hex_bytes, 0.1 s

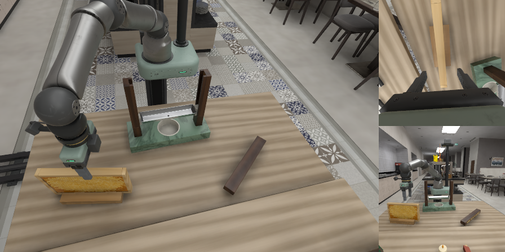R -238 531 287, 0 100 0, -5 0 100, 76. Camera 747, 6 77 63, 100 -8 0

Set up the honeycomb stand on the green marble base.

86A8028357F87FC806888
